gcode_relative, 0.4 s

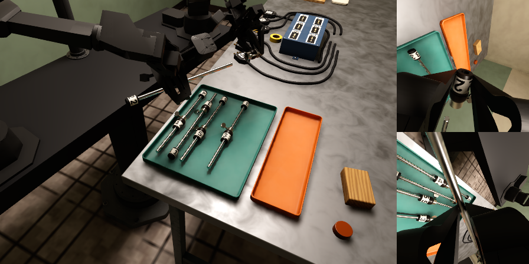R 390 -110 185, -27 53 -80, -81 33 49, 9. L 499 140 201, 72 -33 -62, 54 -29 79, 22. Camera 753 -538 587, -39 58 -72, 82 57 2

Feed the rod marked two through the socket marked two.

T1 G91 G1 X3.4 Y17.7 Z5.0 A0.5 B1.2 C-1.3 S0.0
T2 G91 G1 X0.0 Y0.0 Z0.0 A0.0 B0.0 C0.0 S11.6
